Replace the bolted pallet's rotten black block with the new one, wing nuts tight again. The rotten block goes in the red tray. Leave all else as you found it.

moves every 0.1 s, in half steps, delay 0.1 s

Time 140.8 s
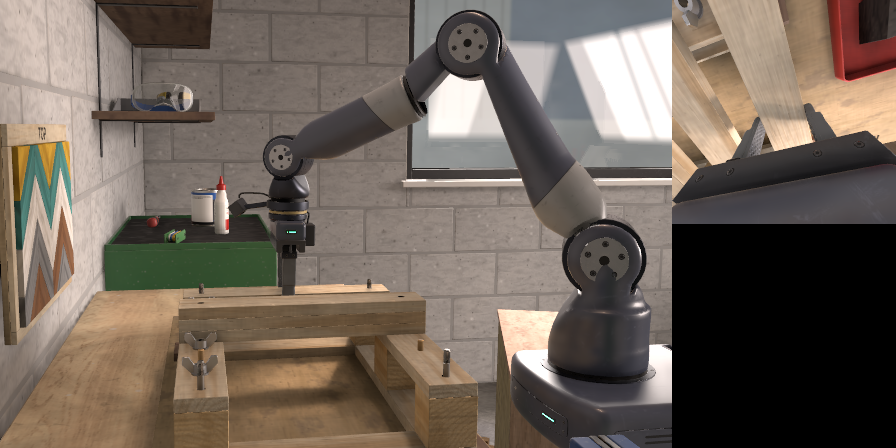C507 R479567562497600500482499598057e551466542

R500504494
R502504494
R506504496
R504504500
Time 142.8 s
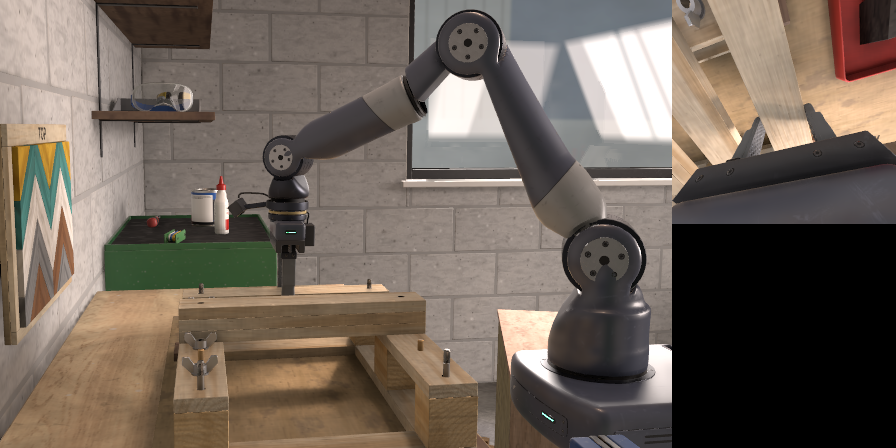C507 R479567561497600501482499598057e551466541

R508504498
R508504502
R506504504
R502504502
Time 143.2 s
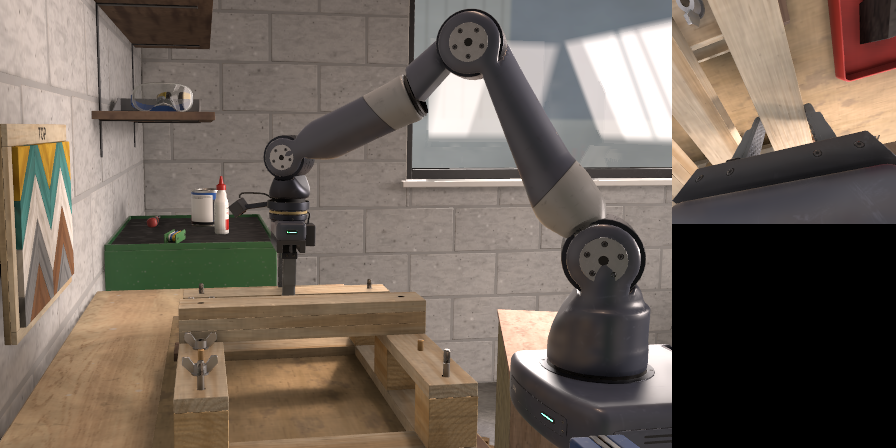C507 R479567561497600500482499598057e551466541

R498502500
R498502498
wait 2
R498504500
R494504502
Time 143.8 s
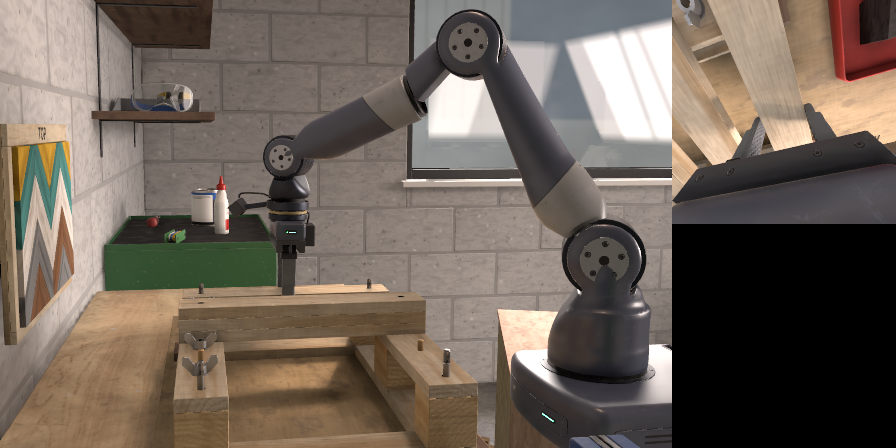C507 R479567561497600500482499598057e551466541

R496504498
R496504496
R500504494
R502504494
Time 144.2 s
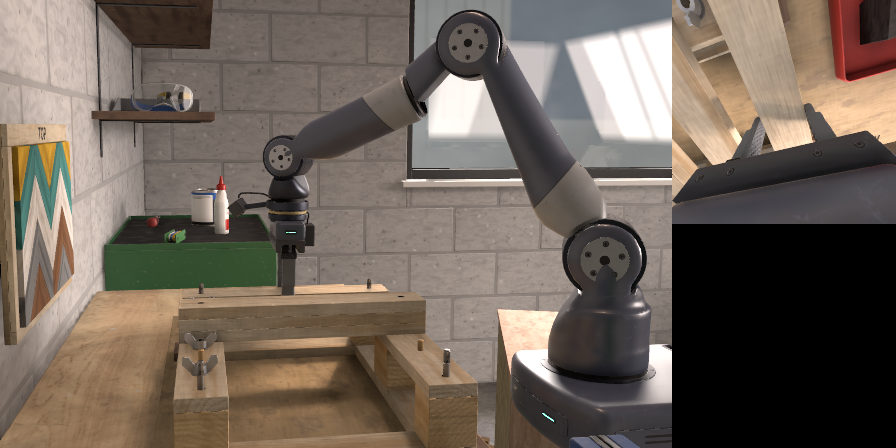C507 R479567561497600500482499598057e551466542

R506504496
R508504498
R508504502
R506504504
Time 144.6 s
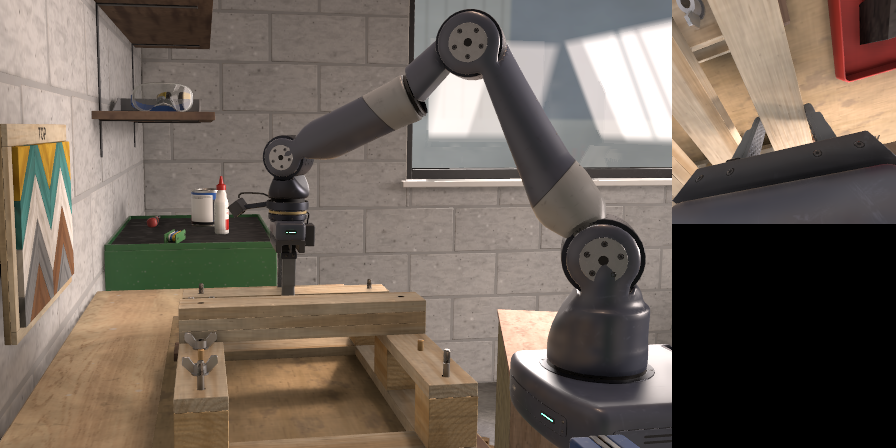C507 R479567561497600500482499598057e551466541

R502504506
R498504506
R494504502
R494504498
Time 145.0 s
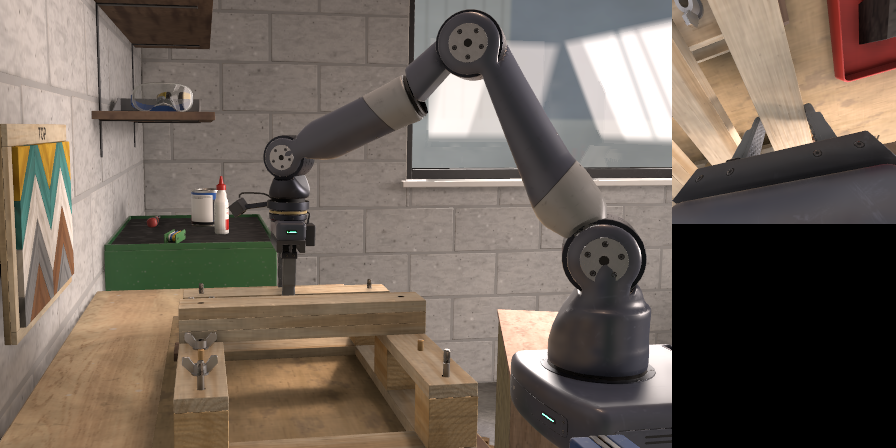C507 R479567562497600500482499598057e551466542

R498504498
R502502498
hold
hold
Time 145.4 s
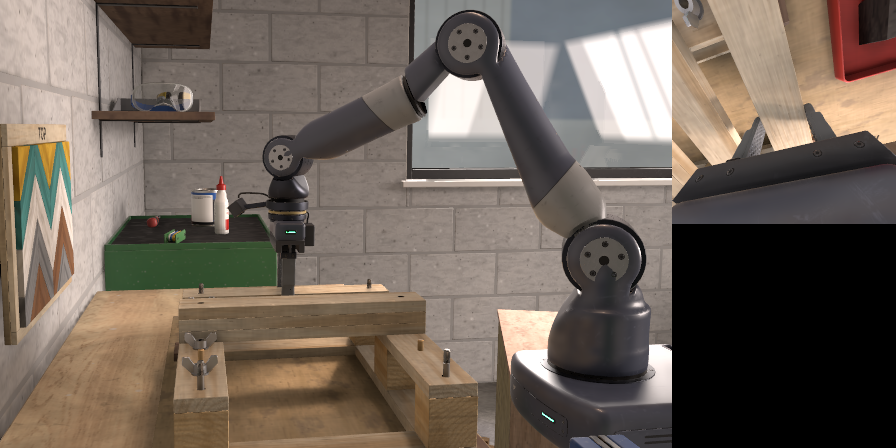C507 R478567562497600501482499598057e551466542

R502504494
R502504492
R504504496
R508504500
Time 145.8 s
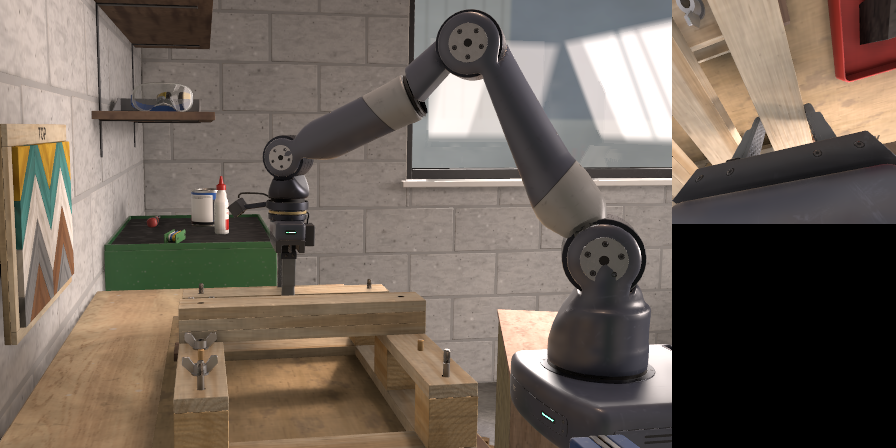C507 R479567561497600501482499598057e551466541

R508504504
R506504506
R500504508
R496504508
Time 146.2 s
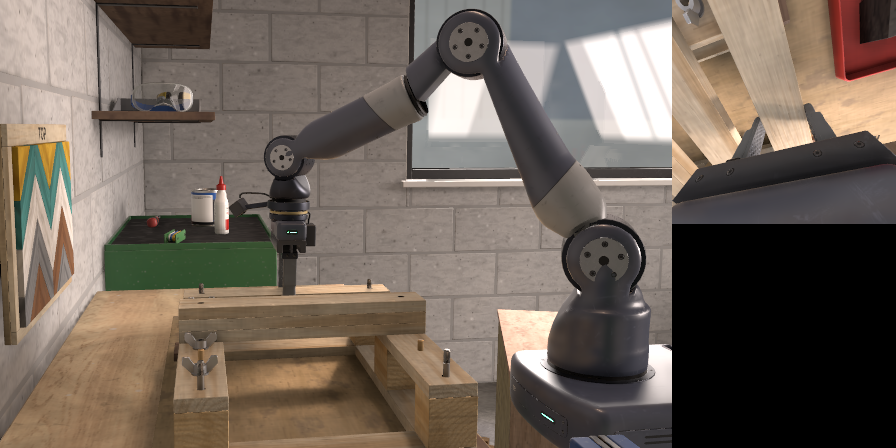C507 R479567562497600500482499598057e551466542

R494504504
R492504502
R492504498
R496504494
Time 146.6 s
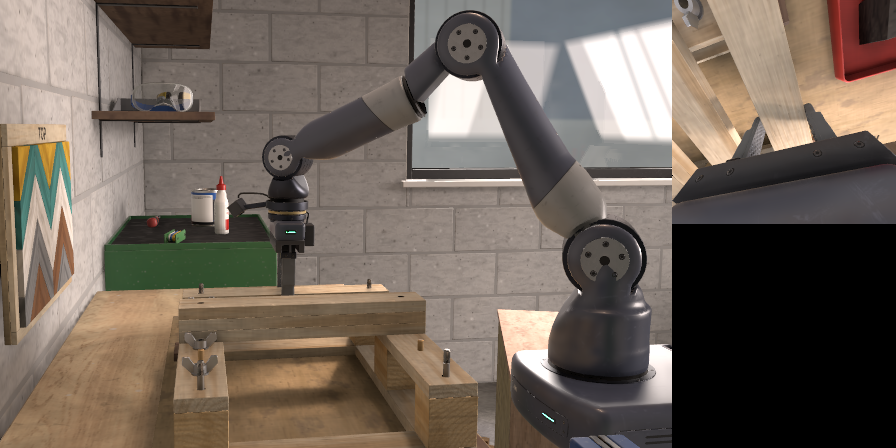C507 R478567562497600500482499598057e550467542

R498504494
R502504492
R502504496
R500502502
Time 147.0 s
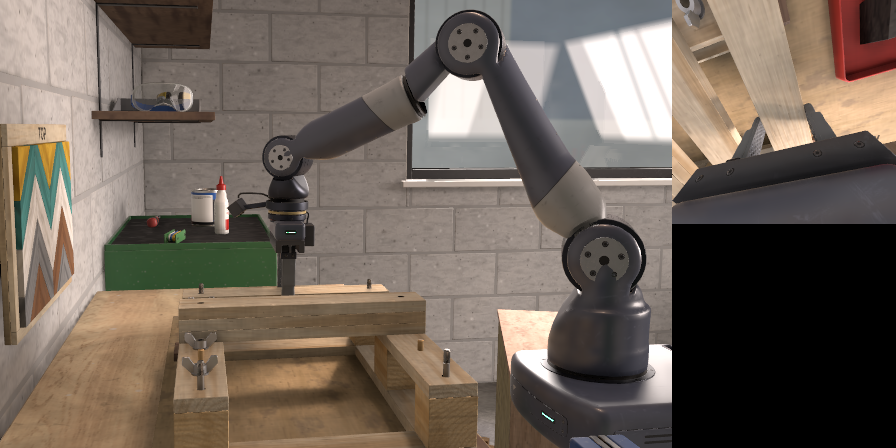C507 R479567561497600501482499598057e551466541

R500502504
hold
hold
R504504504
R506504506
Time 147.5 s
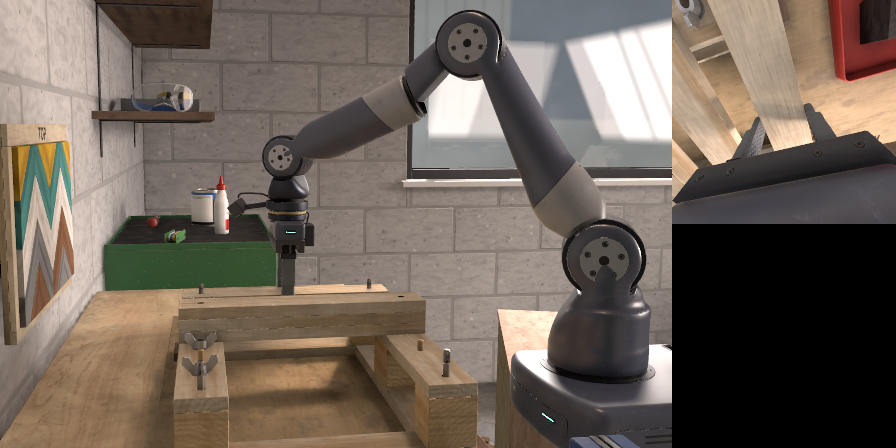C507 R479567561497600500482499598057e551466542

R504504508
R498504508
R494504506
R492504502
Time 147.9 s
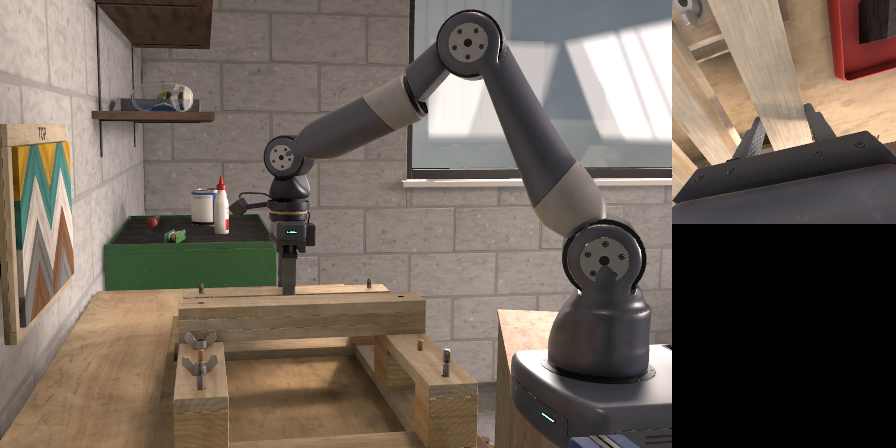C507 R479567562497600500482499598057e551466542

R492504498
R494504496
R498504494
R502504492
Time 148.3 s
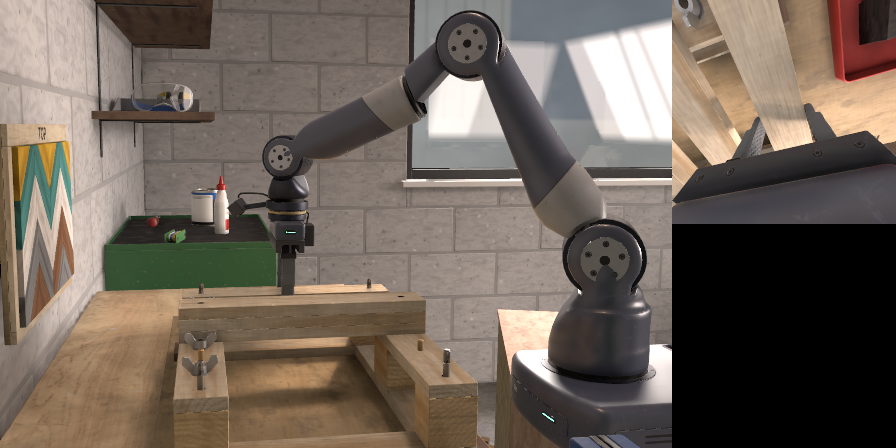C507 R478567562497600500482499598057e550467542

R506504494
R508506498
R508506504
R508504506
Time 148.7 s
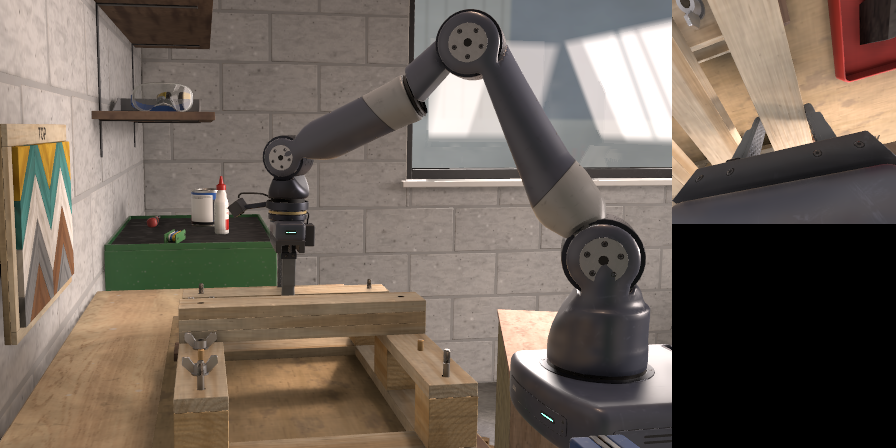C507 R479567561497600500482499598057e551466542

R502504504
R498502500
hold
hold
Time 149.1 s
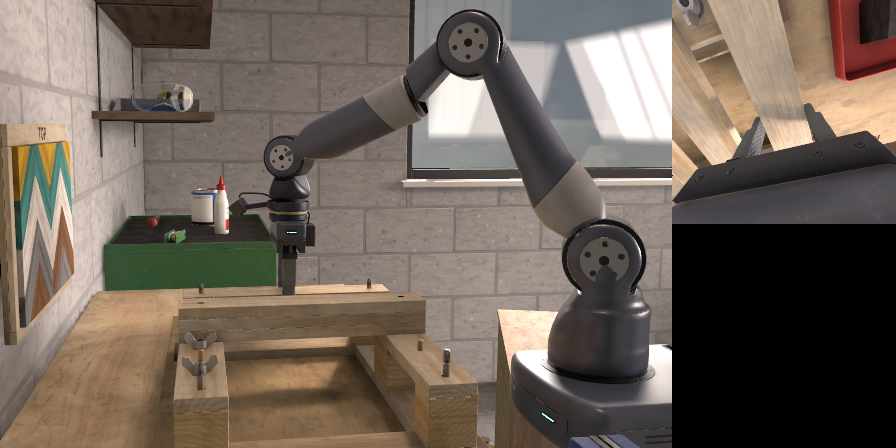C507 R479567561497600500482499598057e551466542

hold
R496502504
R492504506
R494504502
R494504496
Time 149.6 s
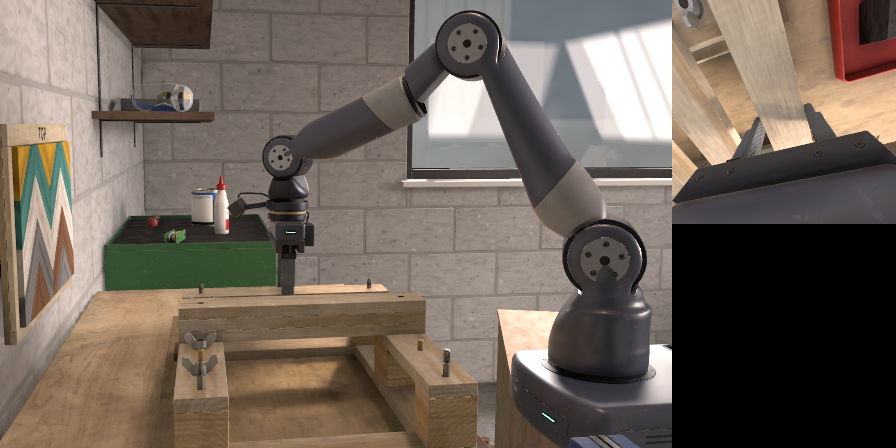C507 R478567562497600500482499598057e550467542

R496504492
R500504490
R506504492
R508504498
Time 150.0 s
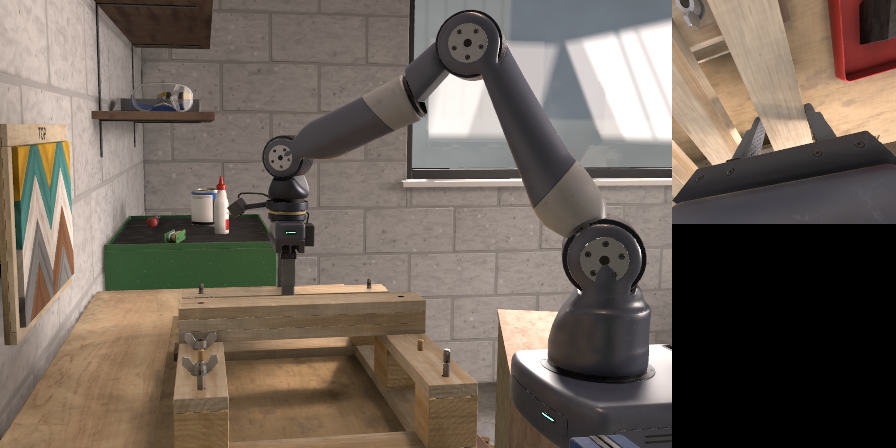C507 R479567561497600501482499598057e551466541

R510504502
R508504506
R502504508
R498504510
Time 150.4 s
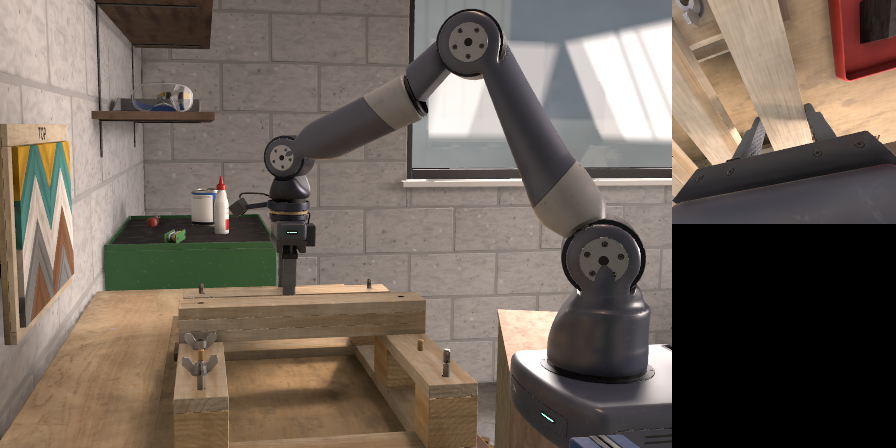C507 R479567561497600500482499598057e551466542

R494504506
R492504504
R496502500
R500502500
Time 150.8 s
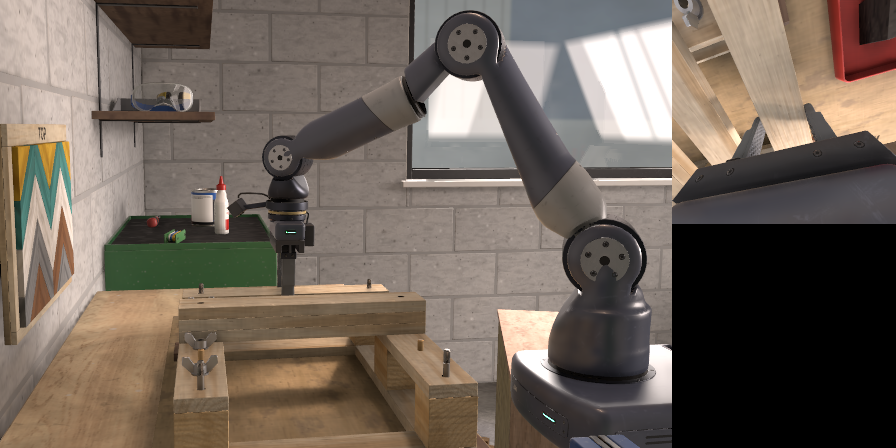C507 R478567562497600500482499598057e550467542

R502502500
hold
hold
R502502500500500500515
hold
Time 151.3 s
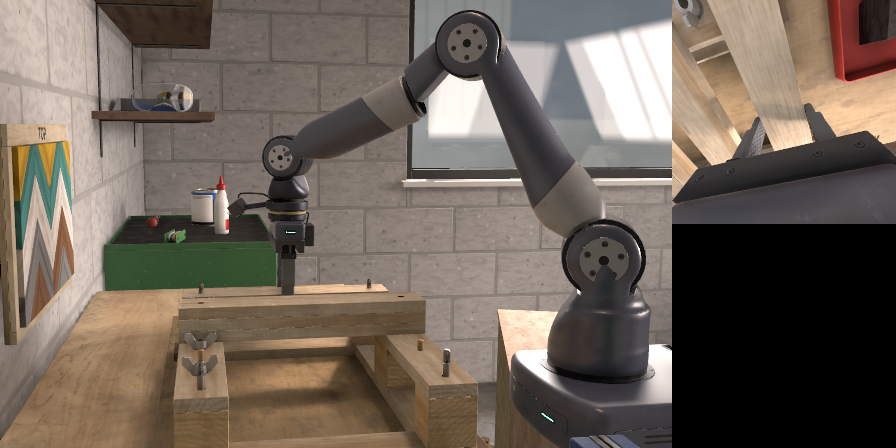C507 R478567562497600500482499598057e551466542

hold
hold
R500486500
R500466500
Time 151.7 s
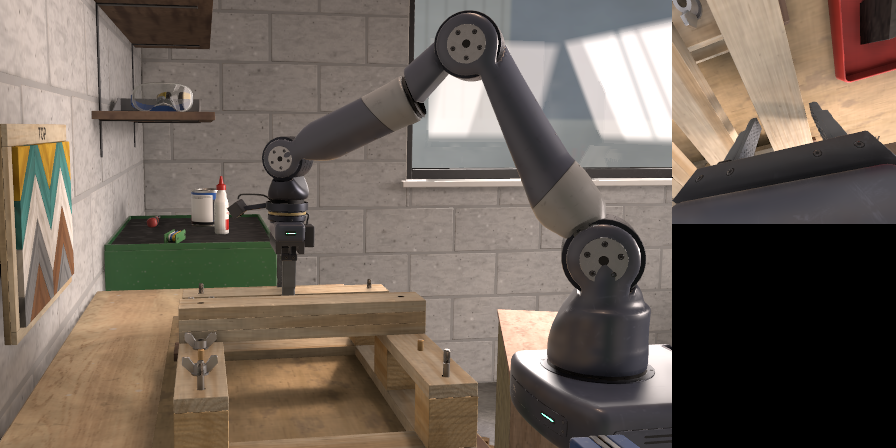C507 R479568562498600500482499598072e550467542

R502450500
R502446500
R505452482
R512458449
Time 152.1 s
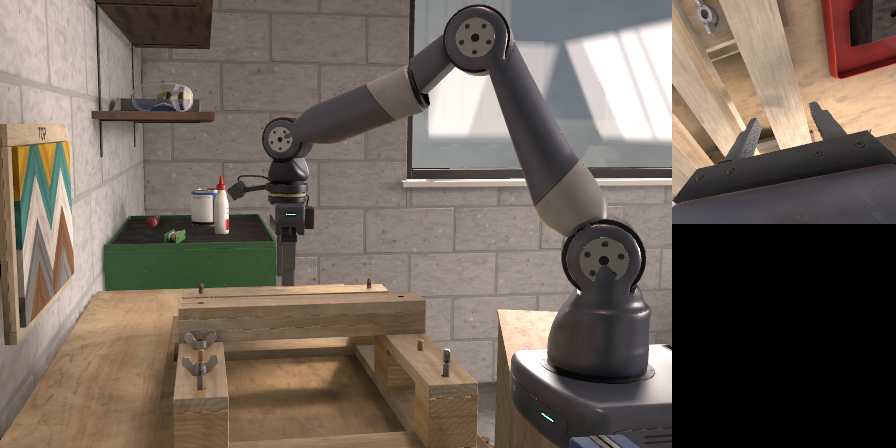C507 R478559562497600500482499598072e554464541

R517472421
R520486405
R520496399500500498500
R522498397
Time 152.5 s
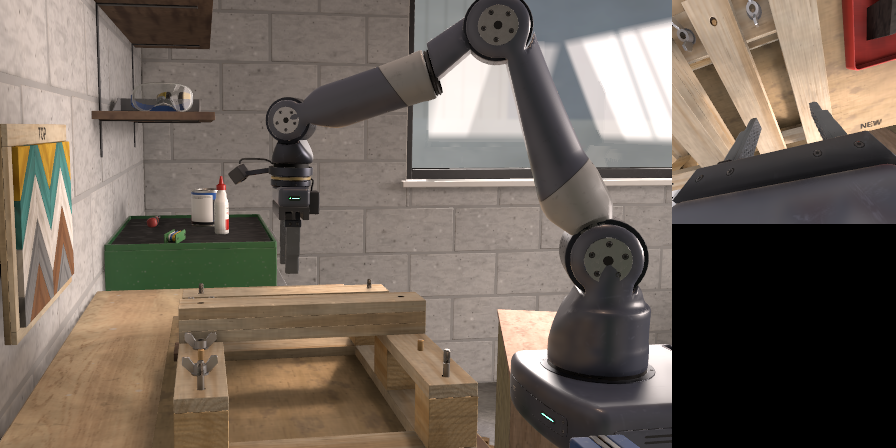C507 R481553546497600501482499598072e560460534

R522500397
R522500397
R520502399498500498500
R518502409
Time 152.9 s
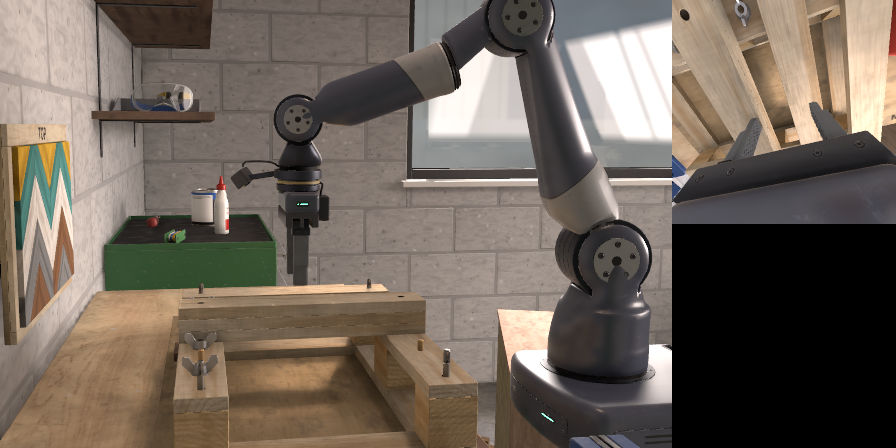C507 R486553524498600501482499598072e564458526

R513518433
R507544470
R502554494
R502542502
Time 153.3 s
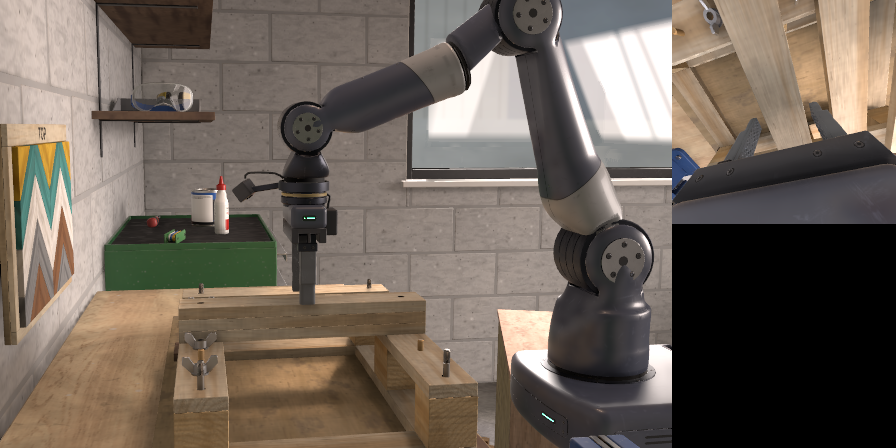C507 R489557509499600500482499598072e563459522

R502520502
hold
hold
hold
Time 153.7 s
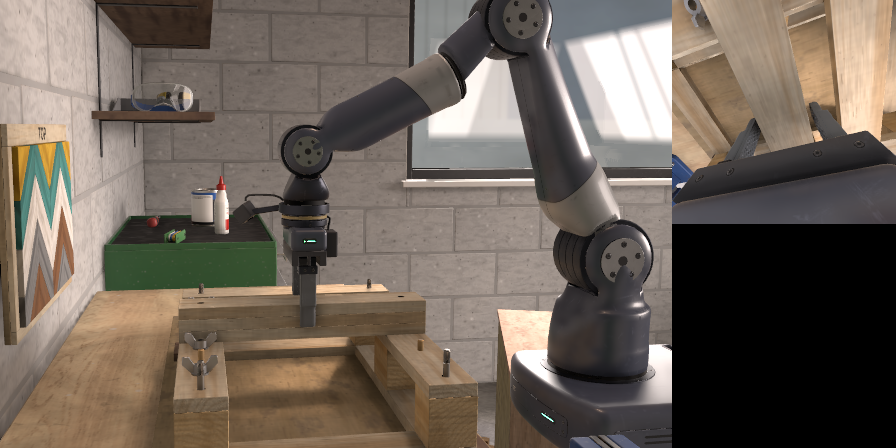C507 R489563509499600500482500598072e560460522

R500500502
R500500502500500500473
hold
hold
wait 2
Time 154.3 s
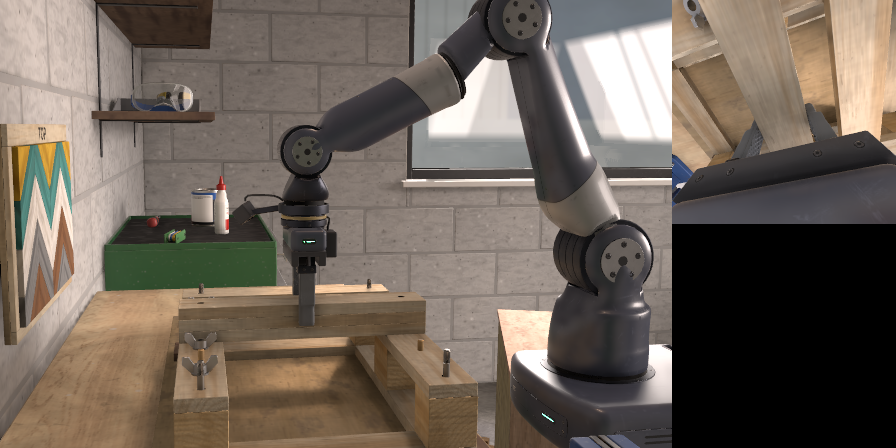C507 R488563510499600500482500598058e560460522

hold
R502496500
R502486500
R502476496
R507478468
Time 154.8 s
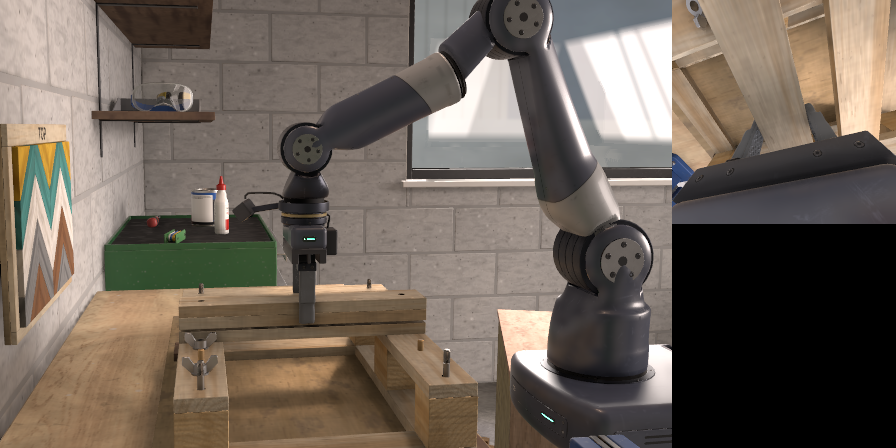C507 R489562509499600500482500598058e561460522

R513486435
R517492417
R516496415
R515502419
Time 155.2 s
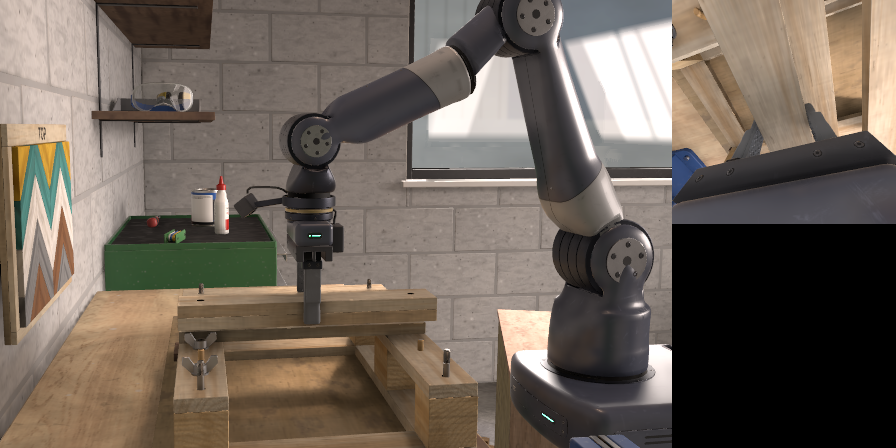C507 R491560495499600500482499598058e562460518

R513506431
R508510462
R504510490
R500506502
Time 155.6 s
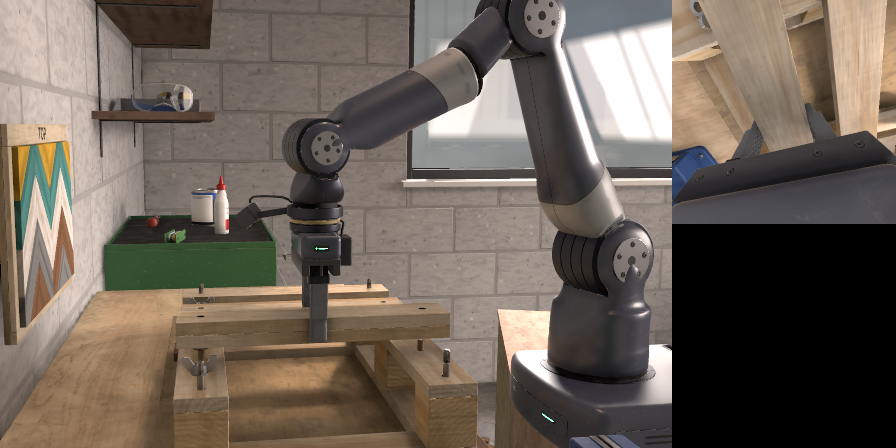C507 R493562483499600500482500598058e562461512

hold
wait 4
R502498504
hold
hold
